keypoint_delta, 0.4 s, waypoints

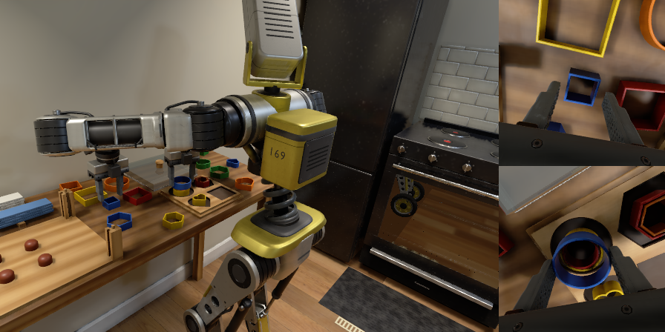R -188 526 1051, 0 100 -1, 80 0 59, 66. L -395 543 938, 0 100 0, 64 1 77, 53. Base. Camera 588, 4 39 92, 100 -10 0

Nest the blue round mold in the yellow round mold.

R500526501504501502497501497 L500521499500501501499501502 B500500500
